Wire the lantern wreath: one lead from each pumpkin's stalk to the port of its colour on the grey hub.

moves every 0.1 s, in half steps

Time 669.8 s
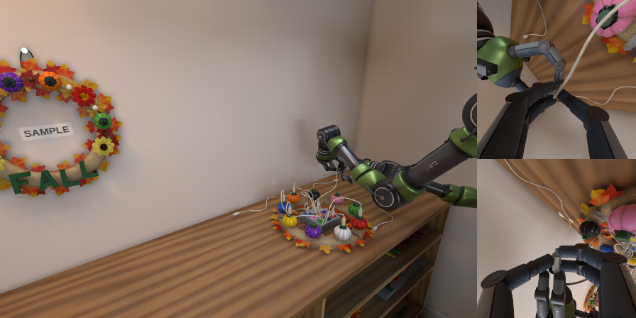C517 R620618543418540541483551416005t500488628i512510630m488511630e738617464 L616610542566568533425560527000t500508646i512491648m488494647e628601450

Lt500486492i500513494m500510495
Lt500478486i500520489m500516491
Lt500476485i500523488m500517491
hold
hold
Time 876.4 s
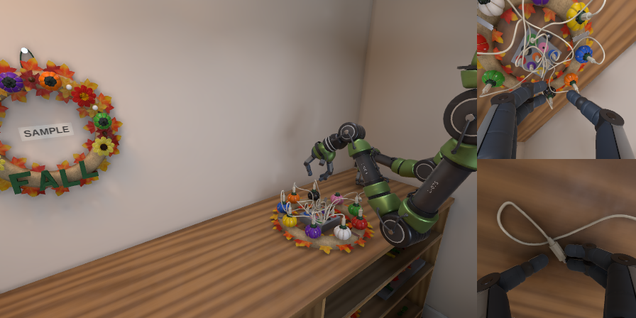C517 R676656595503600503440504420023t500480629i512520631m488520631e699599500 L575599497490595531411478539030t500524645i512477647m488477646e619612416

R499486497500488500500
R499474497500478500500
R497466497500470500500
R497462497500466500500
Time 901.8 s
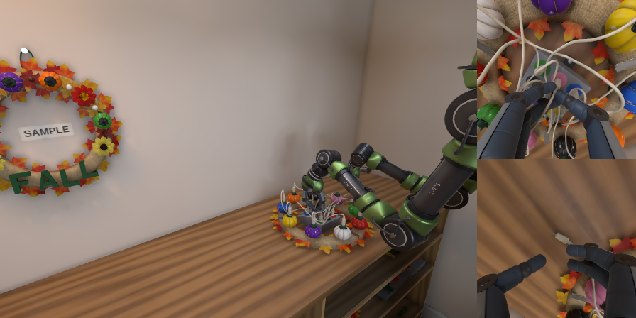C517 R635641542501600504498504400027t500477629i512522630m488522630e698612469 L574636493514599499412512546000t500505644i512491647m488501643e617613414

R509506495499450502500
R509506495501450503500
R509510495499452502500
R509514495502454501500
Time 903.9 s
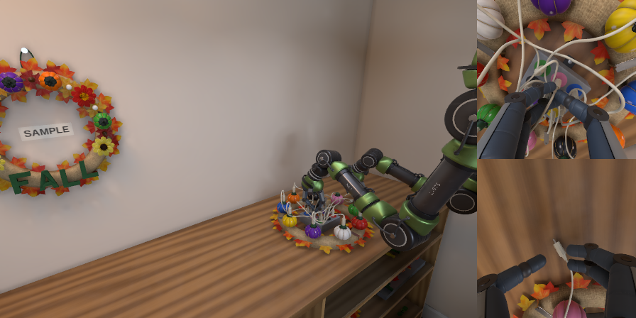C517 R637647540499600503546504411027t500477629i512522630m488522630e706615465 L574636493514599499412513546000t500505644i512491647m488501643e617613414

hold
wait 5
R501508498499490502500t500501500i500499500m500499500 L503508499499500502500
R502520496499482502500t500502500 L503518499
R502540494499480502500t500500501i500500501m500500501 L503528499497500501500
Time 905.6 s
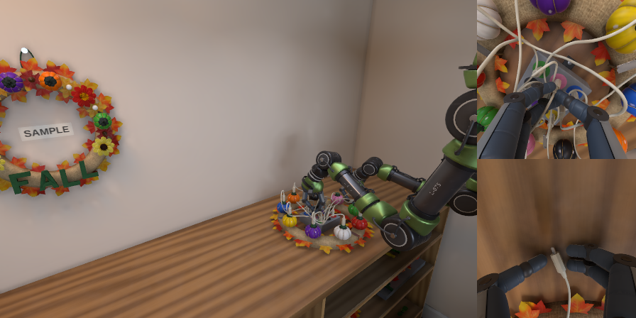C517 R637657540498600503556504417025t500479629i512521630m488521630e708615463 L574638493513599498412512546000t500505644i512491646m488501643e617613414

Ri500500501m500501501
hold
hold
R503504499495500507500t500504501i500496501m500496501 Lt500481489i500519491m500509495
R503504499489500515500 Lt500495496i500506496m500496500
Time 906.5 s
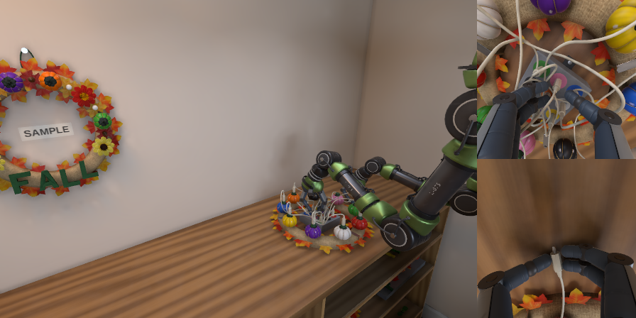C517 R637657540486599495555504417012t500485629i512515629m488514631e710615463 L574637493513599498412512546026t500524645i512478646m488482645e618613414

Ri500496501m500495500 Lt500509501m500484502
Rt500499500m500501499 Lt500506501m500486502
Rt500501500i500501501m500499499
Rt500505498i500499500m500496498 Lt500503501i500501500
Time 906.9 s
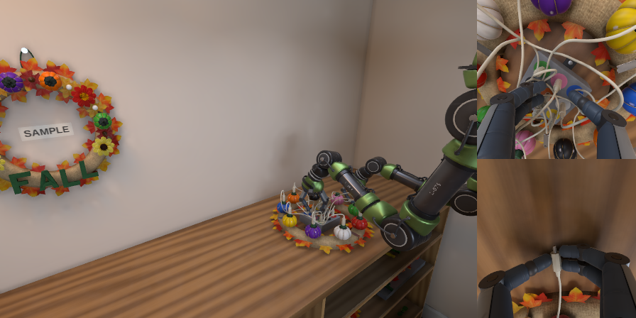C517 R637657540485599495555504417010t500485629i512512630m488513631e710616463 L574637493513599498412512546035t500527645i512476647m488474646e618613414

Rt500509495i500497498m500492497 Lm500493501
Rt500511493i500494497m500491496 Lt500501500m500494501
Rt500510494 Lm500496501
Lt500501500
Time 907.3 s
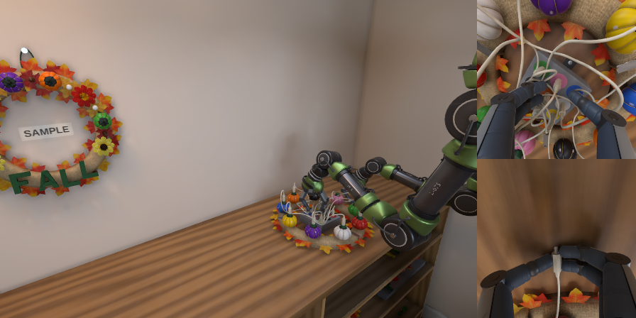C517 R637657540485599494555504417007t500488628i512512628m488512630e710616463 L574637493513599498412512546035t500527645i512477647m488473646e618613414

Lt500500501m500498502
hold
Lt500499500m500499501
Lt500499500m500499501
R501500498 Lt500499500m500500501
R501490498 L503498499t500499500
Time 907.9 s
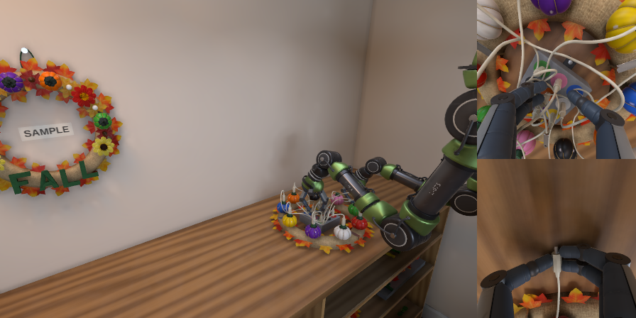C517 R637657540485599494555504417007t500488628i512512628m488512630e710616463 L574637493513599498412512546033t500526646i512477647m488474648e618613414

R497476497 L503494499t500499500m500501500
R493454495t500507497i500495499m500493497 L505488498t500499500
R489434495t500505498i500496499m500494497 L506482496t500499500
R484416498 L506476496m500500499
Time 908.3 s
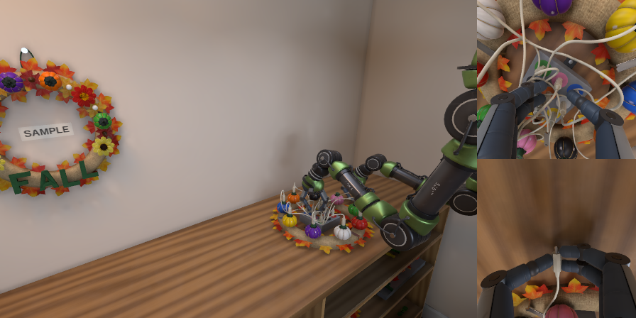C517 R636654540485599494555504417007t500488628i512513629m488512630e710615463 L575636493513599498412512546031t500525646i512477647m488476647e618613414

R476406501t500506497 L506470496
R472404504 L505468498
R470408505 L503468497
R470418505 L503470497
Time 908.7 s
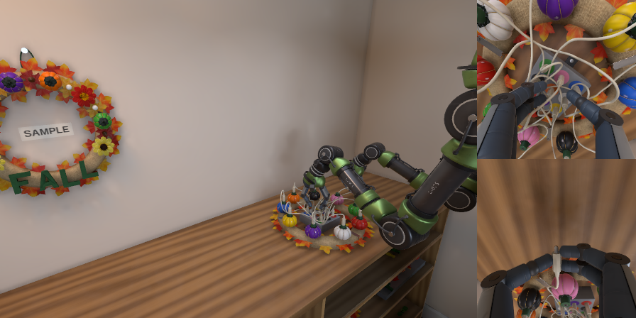C517 R633640540485599494555504417008t500487629i512513629m488512630e705614468 L575632492513599498412512546030t500524646i512477647m488477646e617612415

R472430504 L502474496m500500501
R481452503 Lm500501500
L501490498m500501500
hold
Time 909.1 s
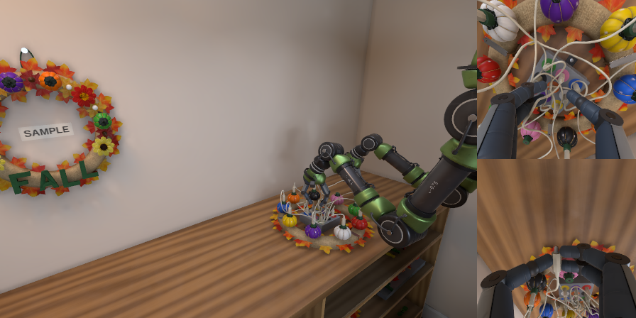C517 R628629541485599494555504417008t500487629i512513629m488512630e700612472 L575628492513599498412512546030t500524646i512477647m488477647e617612416

R501496498
hold
hold
L503498499t500508500i500492500m500492500
L505496498t500515500i500485500m500485500
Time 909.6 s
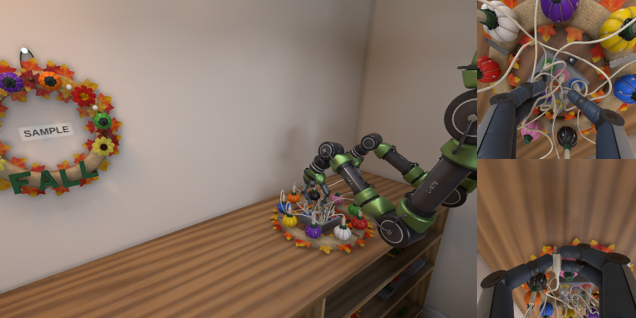C517 R628629541485599494555504417008t500487629i512513629m488512630e700612472 L575628492513599498412512546037t500528646i512474647m488473647e617612417

L508492497
L509490495
L509488493
L509488493
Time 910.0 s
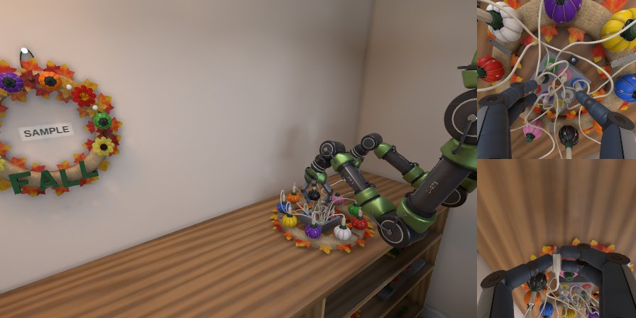C517 R628629541485599494555504417008t500487629i512513629m488512630e700612472 L577627492513599498412512546059t500539646i512463647m488462647e617612417

L509486495
L509486495
L506486496
Ri500495498 L506486496
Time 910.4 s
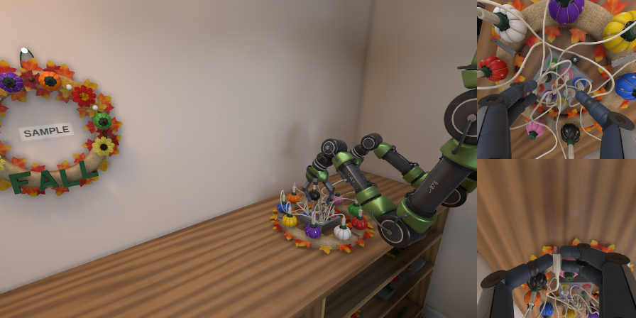C517 R628629541485599494555504417008t500487629i512513629m488512630e700612472 L578625491513599498412512546059t500539646i512463647m488462647e617612417

L503490497
hold
hold
hold
R495492491504504506500 Lt500496500i500504500m500504500
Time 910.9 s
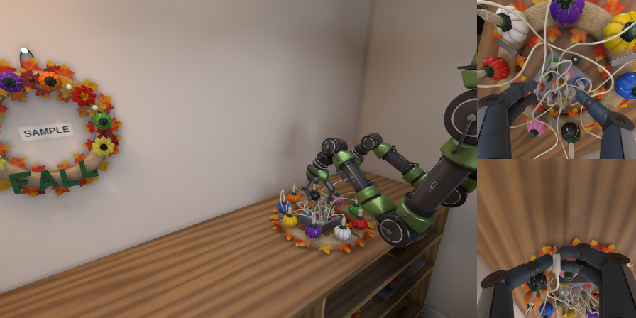C517 R628629541485599494555504417008t500487629i512512629m488512630e700612472 L578624491513599498412512546059t500539646i512463647m488462647e617612417

R489484485509506515500 L501494498t500488500i500512500m500512500
R485478479515510521500 L504470502t500488500i500512500m500512500
R484476476520512526500 L507440505t500495500i500504500m500504500
R483476473523514529500 L511414515503500497500t500492498i500506499m500507499
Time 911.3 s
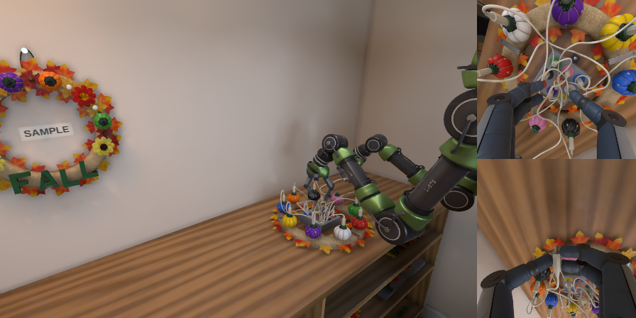C517 R626626538474596503549516415008t500487629i512512629m488512630e703613468 L578619492513599498412512546039t500528646i512472647m488472647e616611419

R481474473526516532500 L517400527506500492500t500496500i500504500m500504500
R480474474527518533500 L523400538512500481500t500491498i500506499m500507499
R480474474527518535500 L527406544517500470500t500483494i500514496m500514496
R481474473527518535500 L529420545522498464500t500496499i500503499m500504499
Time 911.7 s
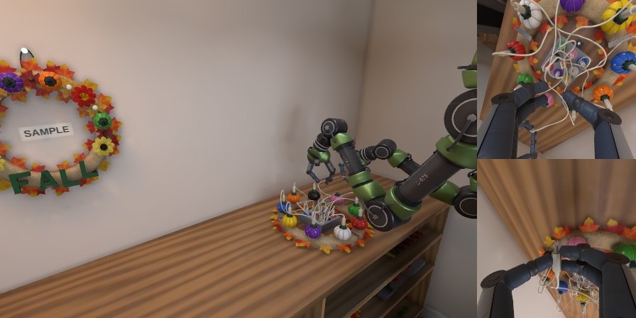C517 R622622535458589519536536414008t500487629i512512629m488512630e710616459 L582604498523597505413518547015t500515642i512482644m488483645e612606428

R481476473527516535500 L529434545523498460500t500506502i500497501m500497501
R481474473527516535500 L528446542526498459500
R481476473527516535500 L529456540527500457500
R481476473527516535500 L527462539527500457500
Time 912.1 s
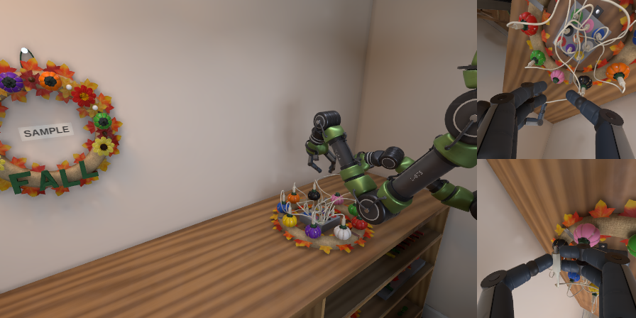C517 R619618531445576536520553418008t500487629i512512629m488512630e718617452 L587596505543588518418530550029t500523645i512477646m488478646e606602433

R481478473528518536500 L530470538527498457500
R481478473528518536500 L530474538527498457500
R479478472528516536500i500495497m500495498 L530478538527498457500
R478476474527516533500 L531482539527500457500
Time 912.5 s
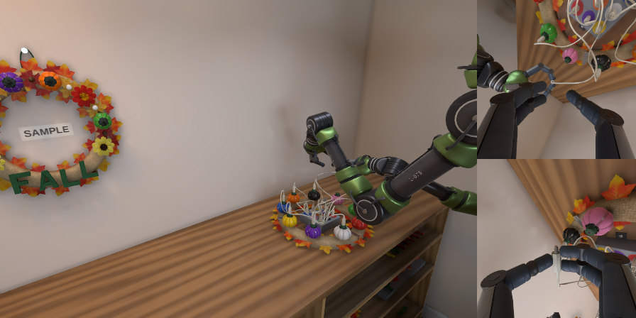C517 R616614528437558551501567426008t500487629i512512629m488512631e724617448 L592591512562573530426541554030t500524645i512477646m488477646e604602432

R478476474527516533500 L532488537524498458500
R480478476527516533500 L535494536524498458500
R481478477527516533500 L539502536523498460500
R481478477526514532500 L546516534521498465500
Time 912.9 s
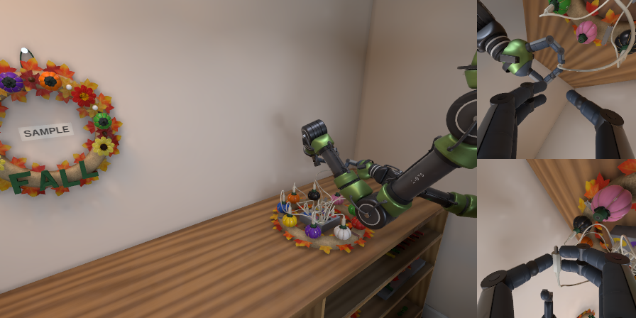C517 R612611524434539564483575436008t500487629i512512629m488512631e726617447 L597590518576553538436549559030t500524645i512477646m488477646e604603429

R483478478523512529500 L550530531518498473500
R487484484517508522500 L541528521512498481500
L525518513
R500494496
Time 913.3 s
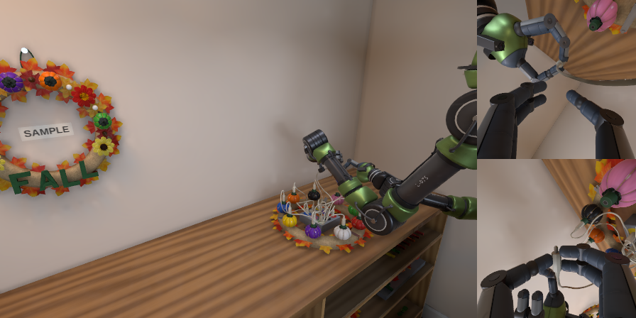C517 R610608522433526570471578444008t500487629i512512629m488512631e724617448 L603594522580542542441551562030t500524645i512477646m488477646e607606425

hold
hold
hold
L509524484501498507500t500496500i500503500m500504500
L516546472501498513500t500496499i500502500m500502500
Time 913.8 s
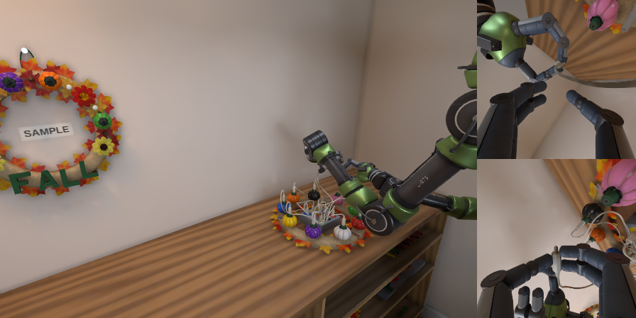C517 R610608522433525570471578444008t500487629i512512629m488512631e724617448 L603595522580543542440551562029t500523645i512477646m488478646e608607424

L519550471501498513500t500488496i500509498m500509498
L515534480502498510500t500498500i500501500m500502500
L511518489t500490497i500508498m500509498
L506508496t500504502i500499501m500498501
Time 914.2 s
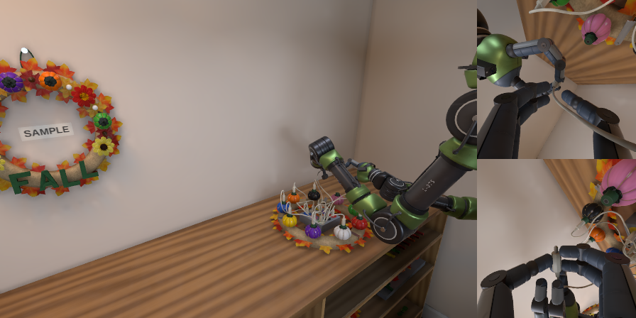C517 R610608522433525570471578444008t500487629i512512629m488512631e724617448 L606601519577547544437546562015t500516644i512482645m488484646e612610419

R500500500 L503502499499500502500
L503500499
Lt500503501
hold
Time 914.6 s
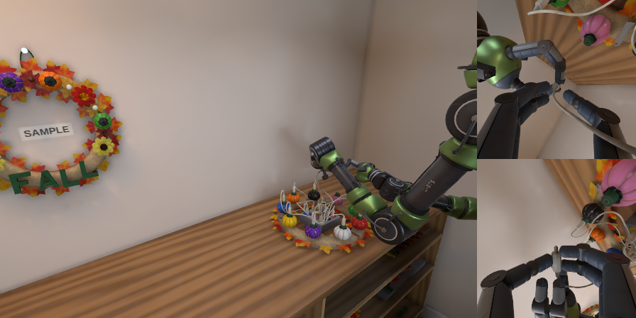C517 R610608522433525570471578444008t500487629i512512629m488512631e724617448 L606602519576548543436546562021t500519645i512482646m488482646e612610419

Lt500496500i500503500m500504500
Li500504500m500505500
L501498498500498500500t500495500i500504500m500505500
Lt500495500i500504500m500505500
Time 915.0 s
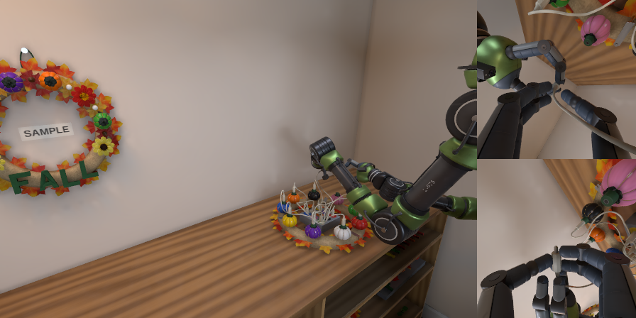C517 R610608522433525570471578444008t500487629i512512629m488512631e724617448 L606602519576548544436546561012t500515645i512485646m488486647e612610419

Lt500496500i500504500m500505500
L503498499t500495500i500504500m500505500
Lt500495500i500504500m500505500
Lt500495500i500499500m500505500
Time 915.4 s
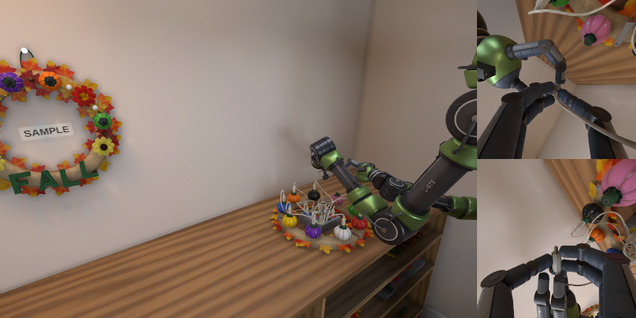C517 R610608522433525570471578444008t500487629i512512629m488512631e724617448 L606602519576548544436546561002t500509645i512489647m488492647e612610419

Lt500495500i500499500m500505500
Lt500495497i500505498m500504498
Lt500486493i500514495m500511495
Lt500479487i500521491m500517491
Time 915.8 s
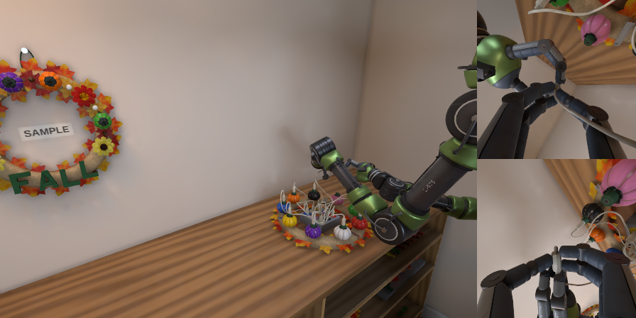C517 R610608522433525570471578444008t500487629i512512629m488512631e724617448 L606602519576548544436546561000t500505644i512489646m488496646e612610419

Lt500477486i500522490m500518490
Lt500483490i500518492m500514493
Rm500493496 Lt500488493i500515493m500511494
Rt500504498 Lt500492496i500506497m500511495
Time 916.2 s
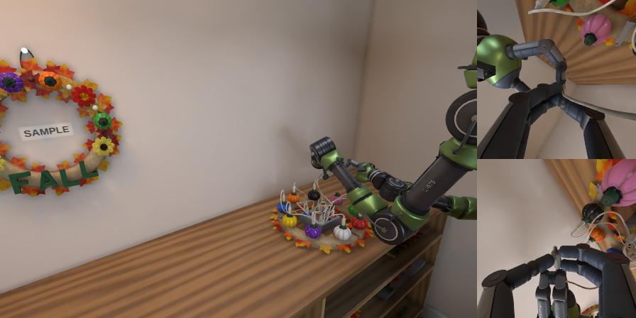C517 R610608522433525570471578444006t500489628i512512629m488512631e724617448 L606602519576548544436546561000t500497640i512500642m488498645e612610419

Rt500504498i500495498m500493496 Lt500498499i500501500m500506497
Lt500498499
Lm500506498
Lt500496498i500502499m500508497
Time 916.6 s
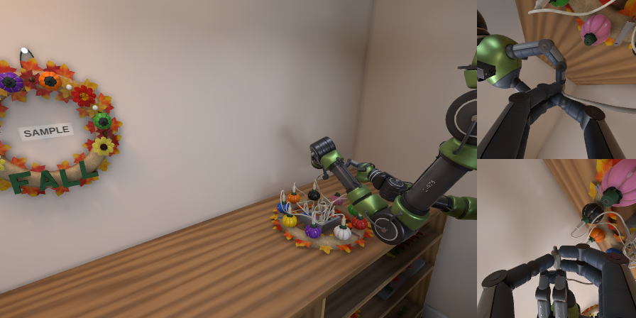C517 R610608522433525570471578444006t500489628i512512629m488512631e724617448 L606602519576548544436546561000t500498641i512500643m488497645e612610419

Rt500506498i500494497m500492496 Lt500493497i500504498m500510496
Rt500507497i500493496m500491495 Lt500495498i500503499m500508496
Rt500508496 Lt500505501i500495501m500499499
Ri500492495m500490494 Lt500519504i500483503m500486501
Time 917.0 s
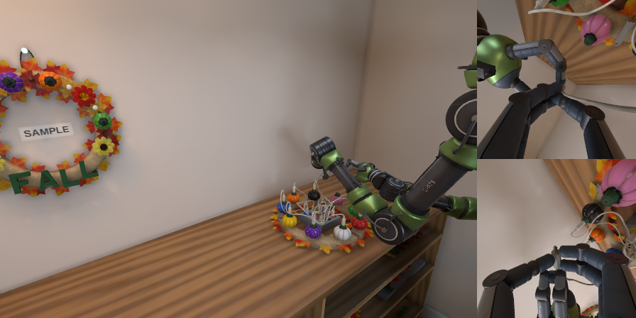C517 R610608522433525570471578444005t500489628i512512629m488511631e724617448 L606602519576548544436546561000t500498641i512499643m488496645e612610419

Lt500526504i500478503m500480501
Lt500528505
Ri500492496m500494497 Lt500518502i500489501
Rt500505497i500497501m500497500 Lt500505500
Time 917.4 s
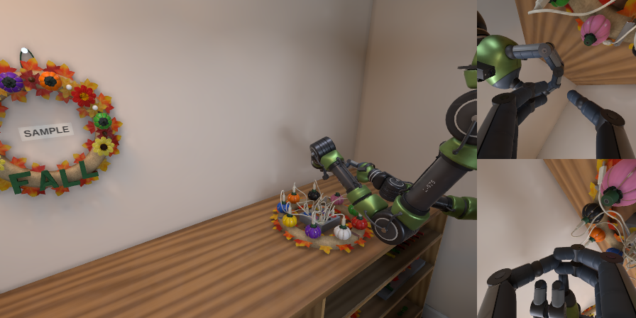C517 R610608522433525570471578444000t500495625i512505625m488503627e724617448 L606602519576548544436546561031t500527646i512478646m488478646e612610419

Rt500497504i500504505m500503504 Lt500499500
Rt500500504i500500505m500501504
Rt500497503i500503503m500503502
Rt500503498i500498499m500497499
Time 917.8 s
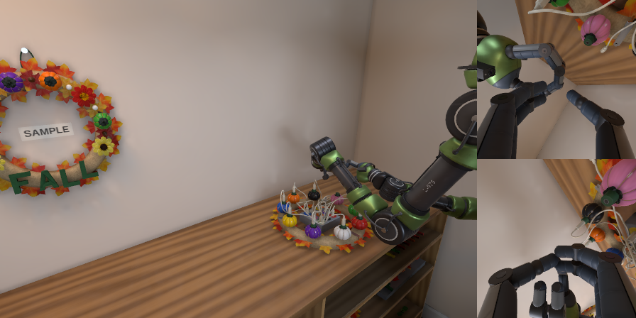C517 R610608522433525570471578444000t500493629i512506630m488505630e724617448 L606602519576548544436546561030t500524645i512477646m488477646e612610419

Rt500508495i500494497m500493497
Rt500506496i500496498m500495498
Rt500496500i500504500m500504500
Rt500487502i500512501m500513501
Rt500484502i500514501m500515501
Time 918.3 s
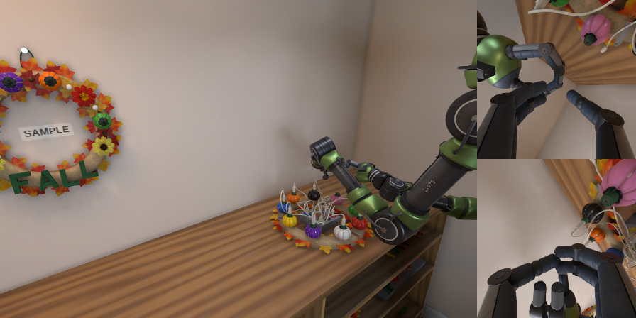C517 R610608522433525570471578444000t500492628i512508629m488507629e724617448 L606602519576548544436546561030t500524645i512477646m488477646e612610419

Rt500488502i500511502
hold
hold
Ri500501500
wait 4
R508496492 L494494493
